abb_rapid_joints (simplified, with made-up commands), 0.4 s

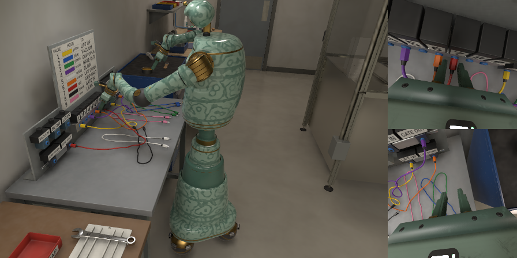R joints 107 87 -107 134 87 -80 75, 409 -363 255, 50 0 -87, 0 -100 1, 26. L joints 58 5 -60 65 51 -90 76, 620 47 107, 50 1 -87, 0 -100 -1, 26. Torso joints 421. Base. Camera -83 1515 827, 9 -88 -47, -99 -13 5
T_ROB_R: MoveAbsJ [107.1,86.9,-107.2,133.9,87.1,-79.6,74.8], v10, fine, tool0;
T_ROB_R: g_MoveTo 25.6;
T_ROB_L: MoveAbsJ [58.5,5.3,-59.9,64.8,51.0,-90.0,76.2], v10, fine, tool0;
T_ROB_L: g_MoveTo 25.5;
Set_torso [420.6];
Set_base [0.0,0.0,0.0];

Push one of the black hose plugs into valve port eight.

T_ROB_R: MoveAbsJ [107.1,86.9,-107.2,133.9,87.1,-79.7,74.8], v10, fine, tool0;
T_ROB_L: MoveAbsJ [58.4,6.0,-60.0,67.2,52.2,-92.2,77.8], v30, fine, tool0;
